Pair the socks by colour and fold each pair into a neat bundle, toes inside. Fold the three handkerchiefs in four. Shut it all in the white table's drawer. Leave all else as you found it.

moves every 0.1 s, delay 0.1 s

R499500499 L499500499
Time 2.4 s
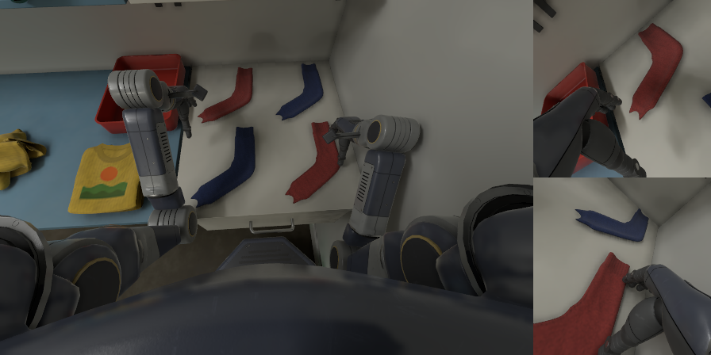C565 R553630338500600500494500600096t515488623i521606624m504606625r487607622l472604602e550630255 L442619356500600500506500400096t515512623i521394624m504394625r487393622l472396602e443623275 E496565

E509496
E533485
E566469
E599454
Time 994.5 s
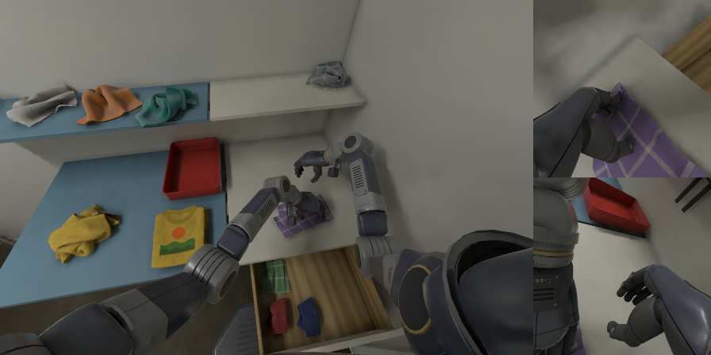C552 R534655371495600499414497551040t515519624i521574625m504574625r488575621l472576609e561624286 L535680342504600501401504487054t517471624i521401626m504402626r488401622l471393601e466616276 E490552

L498503497
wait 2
Lt497517501
Lt496526501
hold
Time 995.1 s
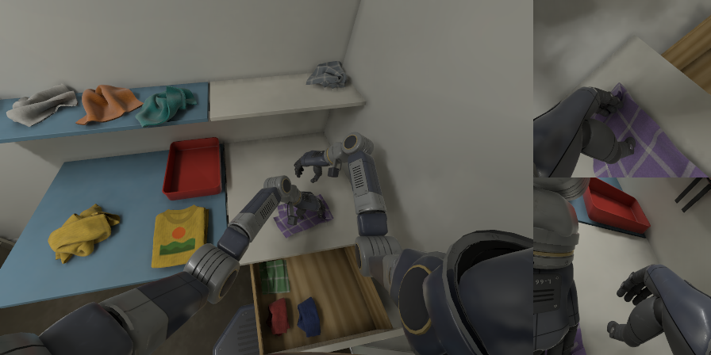C552 R534655371495600499414497551040t515519624i521574625m504574625r488575621l472576609e561624286 L535680342503600501401503487055t517472624i521401626m504402626r488401622l471393601e466616276 E490552

hold
Lt499509499
hold
hold
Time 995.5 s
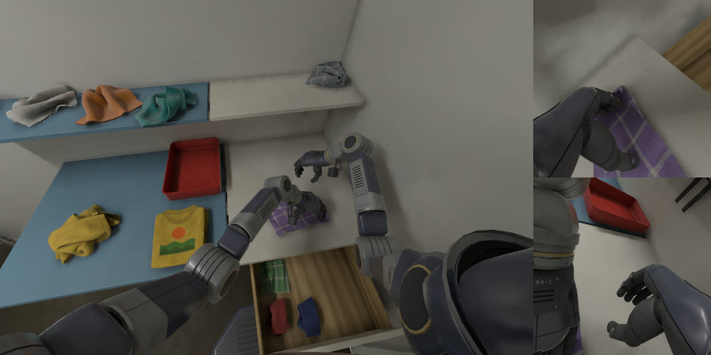C552 R534655371495600499414497551040t515519624i521574625m504574625r488575621l472576609e561624286 L535680342503600501401503487077t513494625i521401626m504402626r488401622l471393601e466616276 E490552

hold
hold
Lt498512500
Lt497517499
Lt497518498
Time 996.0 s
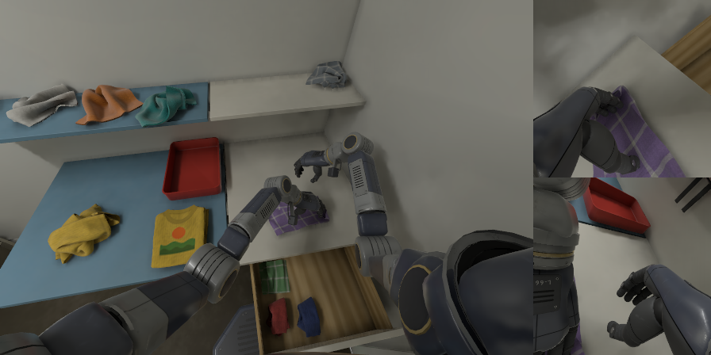C552 R534655371495600499414497551040t515519624i521574625m504574625r488575621l472576609e561624286 L535680342503600501401503487080t512496624i521401626m504402626r488401622l471393601e466616276 E490552

Lt498515496
hold
hold
hold
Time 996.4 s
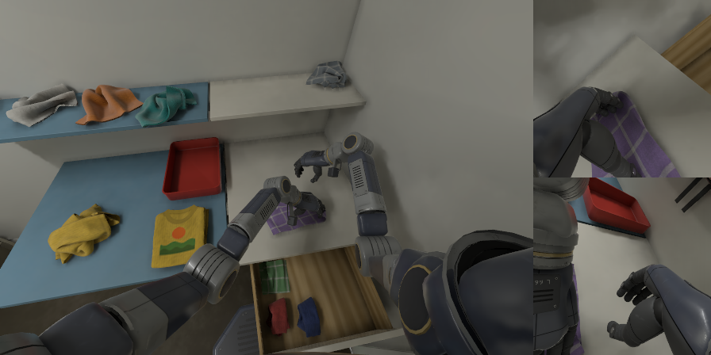C552 R534655371495600499414497551040t515519624i521574625m504574625r488575621l472576609e561624286 L535680342504600501401504487096t509516621i521401626m504402625r488401622l471393601e466617276 E490552

hold
hold
Li501486495m500486498r499489498l497494496
Li501483494m500482497r498484495
Li501483493m500483496r499485495
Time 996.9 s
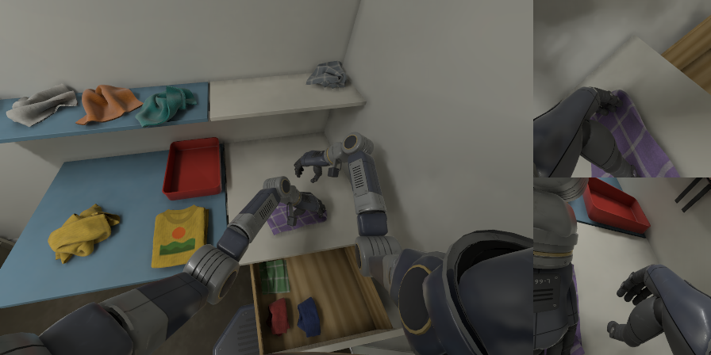C552 R534655371495600499414497551040t515519624i521574625m504574625r488575621l472576609e561624286 L535680341504600501401504487096t509518620i522394623m504395625r487395621l469390599e466617276 E490552

Li501487494m500488498r499489496
Lm500492499
Lm500494499r500495499
Lm500494499r500496499
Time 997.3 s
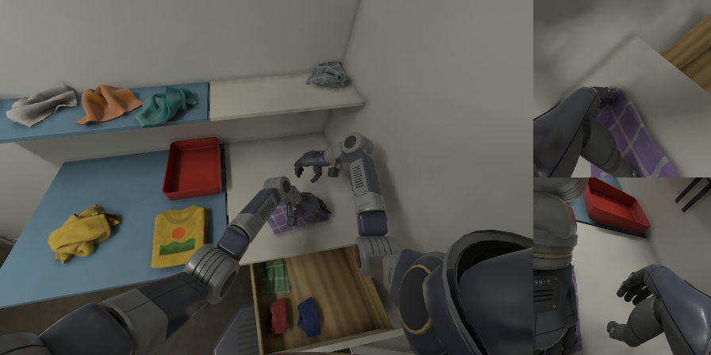C552 R534655371495600499414497551040t515519624i521574625m504574625r488575621l472576609e561624286 L535681341503600501401503487096t508518620i523378616m504379622r486381616l468388597e466617276 E490552

Lm500495499r500496499
hold
hold
hold
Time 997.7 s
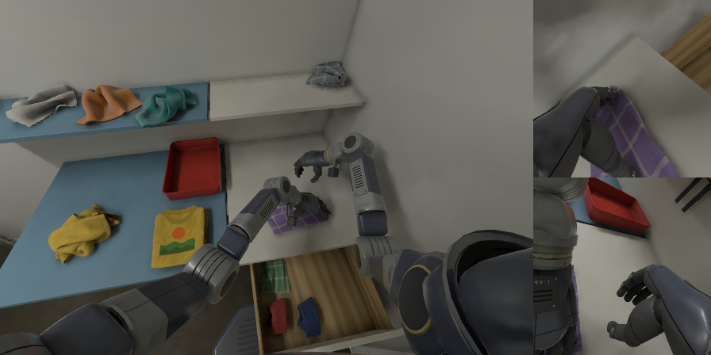C552 R534655371495600499414497551040t515519624i521574625m504574625r488575621l472576609e561624286 L535681341503600501401503487096t508518620i523377616m504374621r486376615l468388597e466617276 E490552

hold
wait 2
Li502493495m500486492r498485489l497496496
Lm500485491
Li502493495m500486491r498487489l497496496
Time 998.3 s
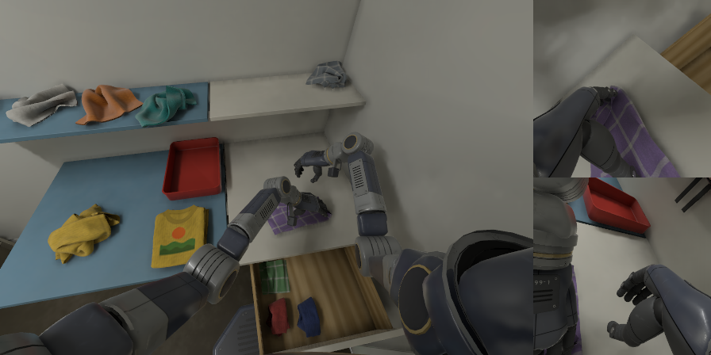C552 R534655371495600499414497551040t515519624i521574625m504574625r488575621l472576609e561624286 L535681341503600501401503487096t508518620i523376615m504371619r486373613l468387597e466617276 E490552

Li501493494m500491494r499495495l498496496
Li501493494m500494496l498495496
Li501494494m500495496
Li501494494l499496496
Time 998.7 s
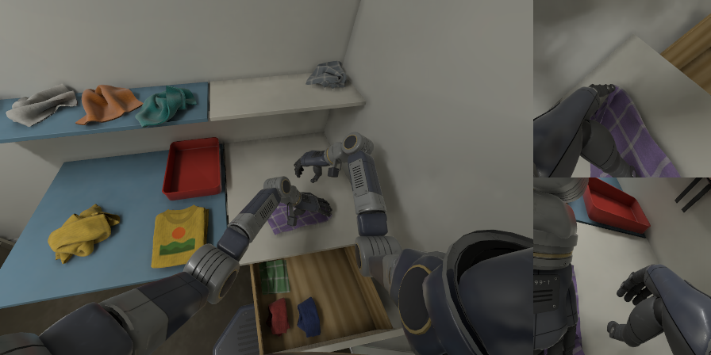C552 R534655371495600499414497551040t515519624i521574625m504574625r488575621l472576609e561624286 L535681341503600501401503487096t508518620i525367609m504354609r484360602l465385594e466617276 E490552

Li500494494l499496495
hold
Li500495494
Li500499498
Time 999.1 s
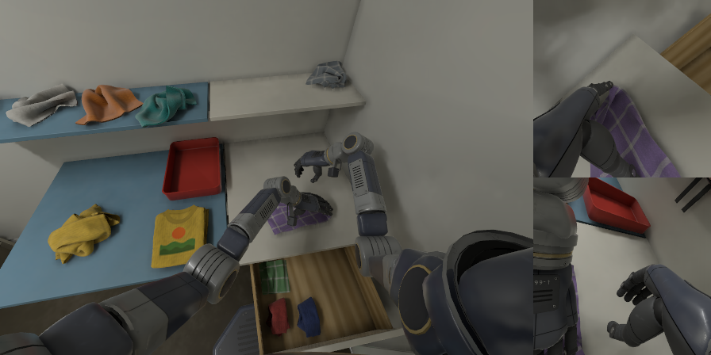C552 R534655371495600499414497551040t515519624i521574625m504574625r488575621l472576609e561624286 L535681341503600501401503487096t508518620i526361602m504352607r484360602l464380589e466617276 E490552

Li500499499
Li501497497
hold
Li500499499
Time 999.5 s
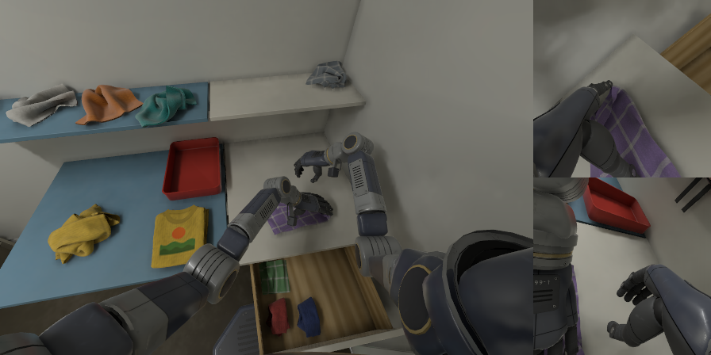C552 R534655371495600499414497551040t515519624i521574625m504574625r488575621l472576609e561624286 L535681341503600501401503487096t508518620i525361602m504352607r484360602l463379588e466617276 E490552

Li500501501
hold
Li500501501
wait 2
L497499498500500499500
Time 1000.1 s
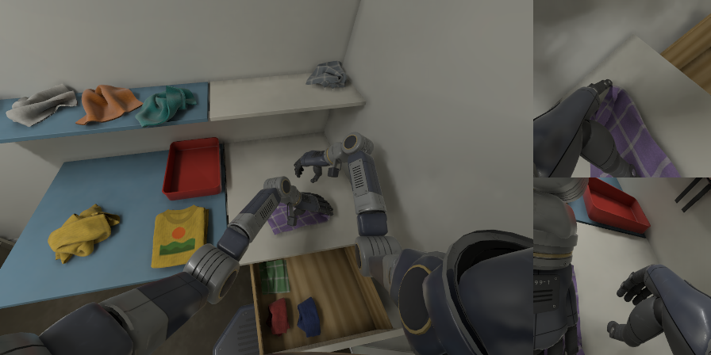C552 R534655371495600499414497551040t515519624i521574625m504574625r488575621l472576609e561624286 L535681341503600501401503487096t508518620i526360601m504352607r484360602l463379587e466617276 E490552

L495499497500500498500
L493498497501500497500
L491498497501500496500
L488497497501500495500
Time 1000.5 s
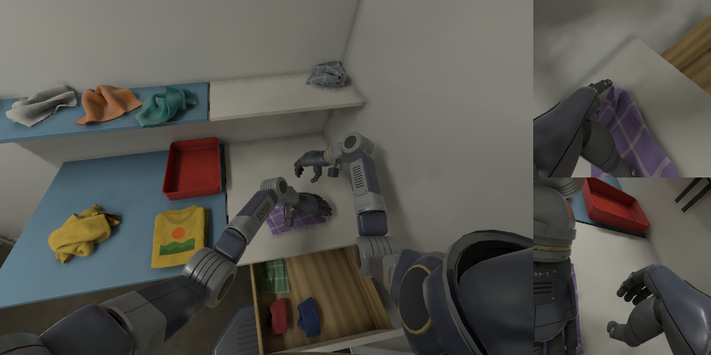C552 R534655371495600499414497551040t515519624i521574625m504574625r488575621l472576609e561624286 L533680341506600501401506487096t508518620i526360601m504352607r484360602l463379587e464618274 E490552

L487497496501500494500
L485496496501500493500
L483496496501500492500
L483496495501500492500
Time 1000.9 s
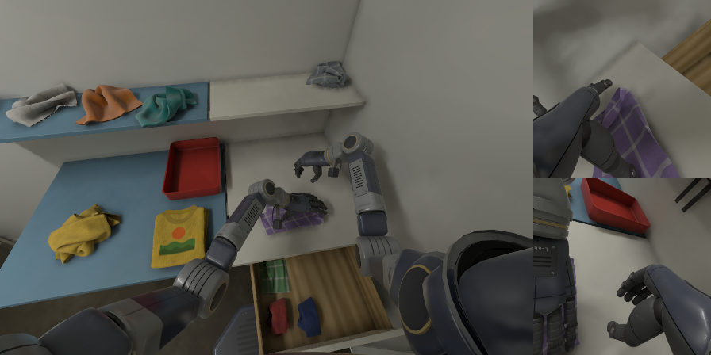C552 R534655371495600499414497551040t515519624i521574625m504574625r488575621l472576609e561624286 L528679340516599503402516487096t508518620i526360601m504352607r484360602l463379587e460622270 E490552

L483496495501500492500
L482496496501500492500
L482496496502500492500
L483496496502500492500
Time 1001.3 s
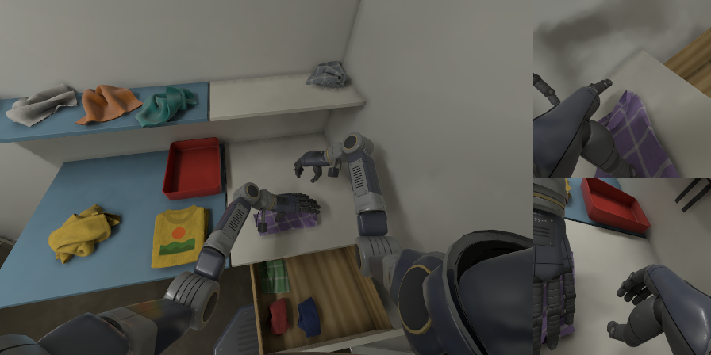C552 R534655371495600499414497551040t515519624i521574625m504574625r488575621l472576609e561624286 L521677339527596505405528488096t508518620i526360601m504352607r484360602l463379587e455626265 E490552

L483496496501500492500
L484497496501500493500
L486497497501500494500
L488498497500500495500
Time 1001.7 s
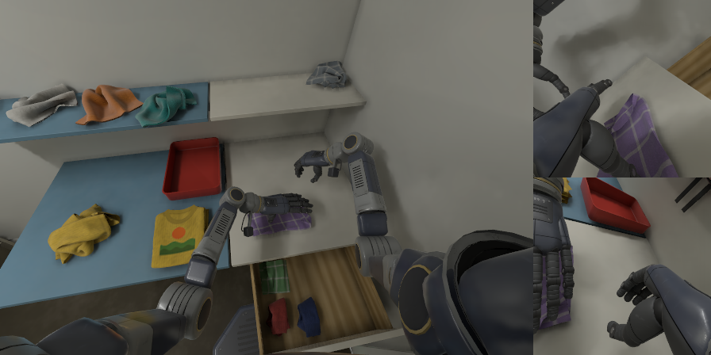C552 R534655371495600499414497551040t515519624i521574625m504574625r488575621l472576609e561624286 L514675338538592507408538488096t508517620i526360601m504352607r484360602l463379587e452629261 E490552

L490498497500500496500
L493499497501500497500
L496500498
L498500499500500499500
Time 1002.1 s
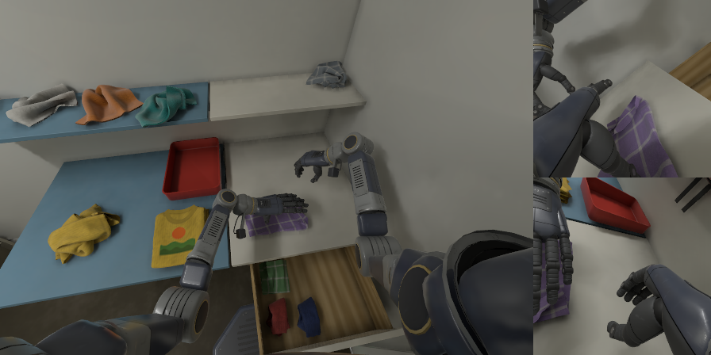C552 R534655371495600499414497551040t515519624i521574625m504574625r488575621l472576609e561624286 L511674337543590508411544489096t508517621i526360601m504352607r484360602l463379587e450630259 E490552

L499500499
hold
hold
Li499507507m500510508r501508507l502504505
Li497508508m500516512r502515511l504503504
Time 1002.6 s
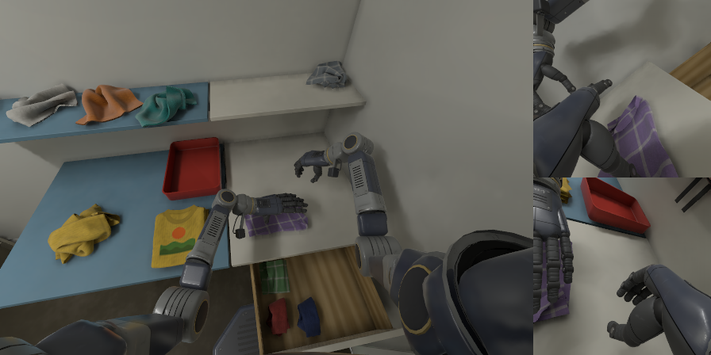C552 R534655371495600499414497551040t515519624i521574625m504574625r488575621l472576609e561624286 L511674337543590507411544489096t508517621i526360601m504352607r484360602l463379587e450630259 E490552

Li497510509m499516511r502515511l504504504
Li498515511m499517510r501516509l502512510
Li500515510m499517508r499517508l496514510
Li501516509m499518507r498517507l495514509
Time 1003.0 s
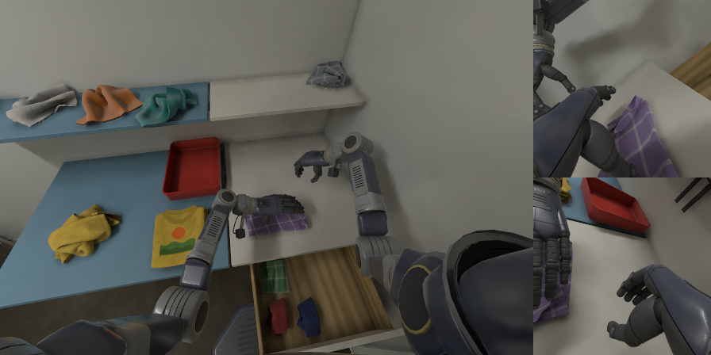C552 R534655371495600499414497551040t515519624i521574625m504574625r488575621l472576609e561624286 L511674337543590507411544489096t508517621i523372612m503370620r485377614l467385594e450630259 E490552

Li501517508m499518506r499517506l498515508
Li500517506m500518504r501518504l501514506
Li499517505m500518503r501518503l503514505
Lt499501500i499518504m501519502r502518502l504514504
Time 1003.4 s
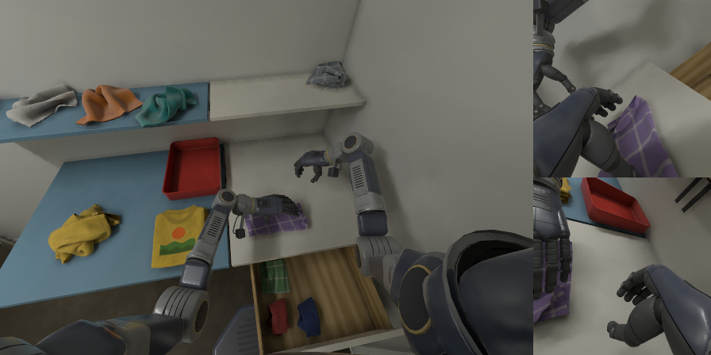C552 R534655371495600499414497551040t515519624i521574625m504574625r488575621l472576609e561624286 L511674337543590507411544489096t509517620i524397624m503397629r485402623l464407607e450630259 E490552

Li499518502m501518500r502517500l505514502
Lt499501499i499518501m501518499r502517499l505514501
Lt500501500i499518500m500518498r501517498l504513500
Lt507491504i499496499m500514496r501507498l503502500
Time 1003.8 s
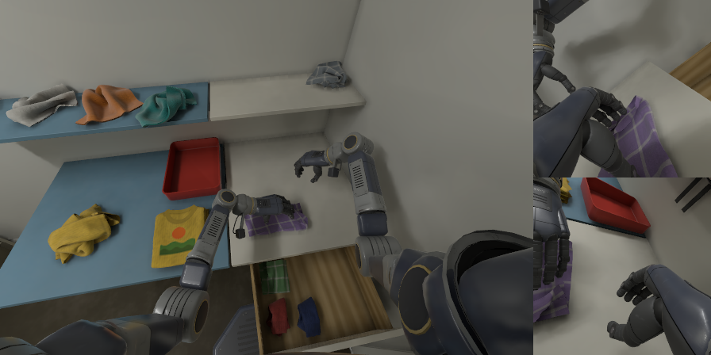C552 R534655371495600499414497551040t515519624i521574625m504574625r488575621l472576609e561624286 L511674337543590507411544489086t508517620i522416627m504417629r487422624l469423610e450630259 E490552

L499497498t507482504i499496498m500515496r500509498l502506500
L499494498t506484503i499503498m500511497r500507499l501506500
L500492499t502488501r500506500l501505499
L500490499t500488500i500512500r500504500l500505500
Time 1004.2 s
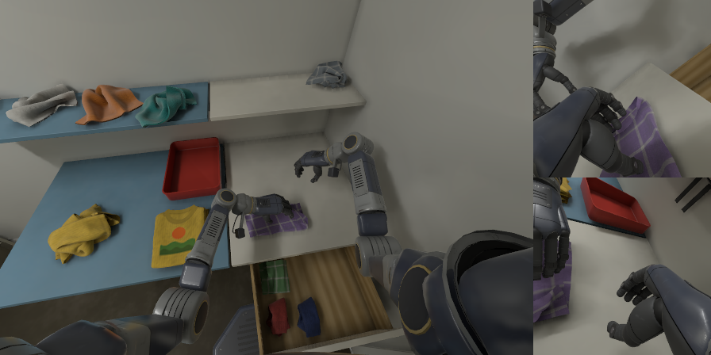C552 R534655371495600499414497551040t515519624i521574625m504574625r488575621l472576609e561624286 L511673337543590507411544488057t515501624i521422625m504437625r487436621l472432610e450630258 E490552

L499490499t500487500i500512500l500503500
L499493499t500487500i500512500
L500497499500500502500t500486500i500505500
L500499500499500504500t500485500i500504500
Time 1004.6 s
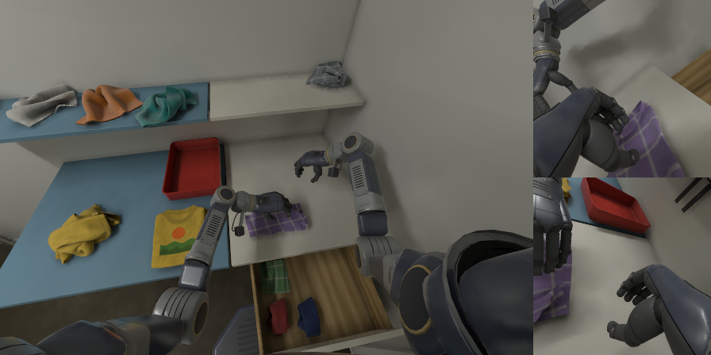C552 R534655371495600499414497551040t515519624i521574625m504574625r488575621l472576609e561624286 L511669337543590507411543489035t515487624i521436625m504439625r487438621l472436609e450630258 E490552

L500499501499499505500t500486500
L501500501499499504500t500492500i500501500
L501500501499499504500t501490497i500507498m501503499
L501500502499499505500t500496500i500501500m500500501
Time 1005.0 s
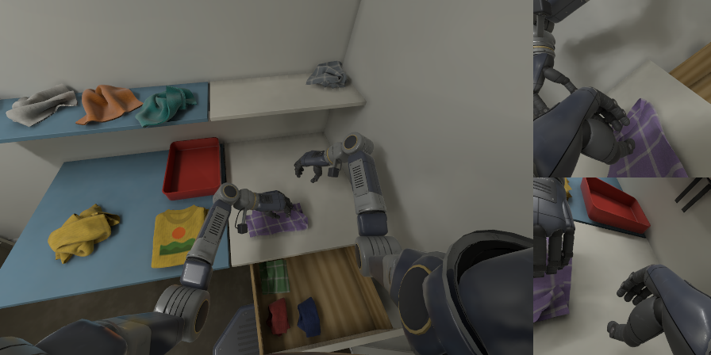C552 R534655371495600499414497551040t515519624i521574625m504574625r488575621l472576609e561624286 L511670338537593506408538487019t515473624i521438625m504439625r487439621l472436609e450630259 E490552

L501501503499500505500t501491498i500504499m500501500
L501501503499500504500t502481494i499508497m500504498
L501501503500499504500t500499500i500499500m500501500
L501502503500499505500t499506503i500495502m500498501
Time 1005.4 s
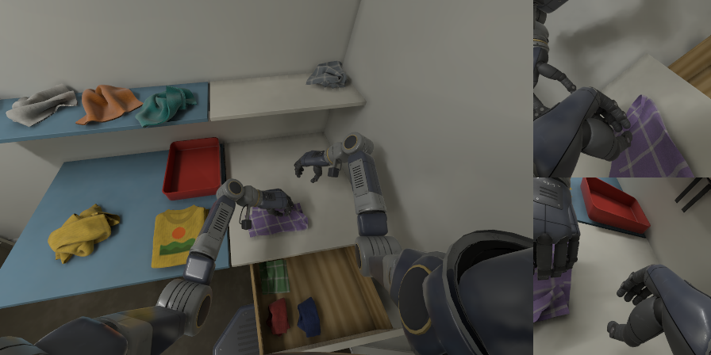C552 R534655371495600499414497551040t515519624i521574625m504574625r488575621l472576609e561624286 L511670340531595505406531486005t516462622i521444624m504441624r487439621l472436609e451628262 E490552

L502501503499499505500t499510504
L502501504499499504500i500497501
L501502503499500504500t500501500
L501502503499500504500
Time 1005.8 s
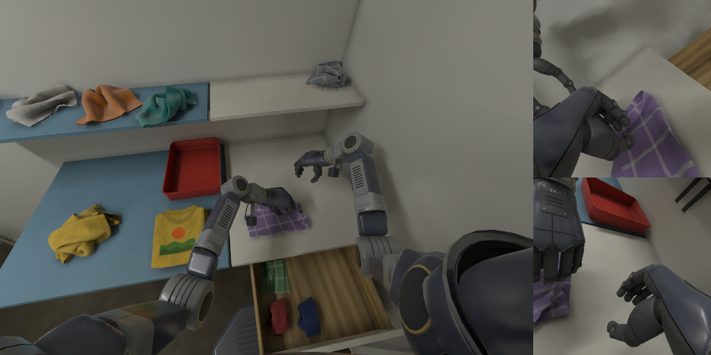C552 R534655371495600499414497551040t515519624i521574625m504574625r488575621l472576609e561624286 L512671342523597504404523484013t515467625i521439626m504439625r487439621l472436609e453627265 E490552

L502501502500499504500
L502502501500499505500
L502502502499499505500
L502502502499499504500
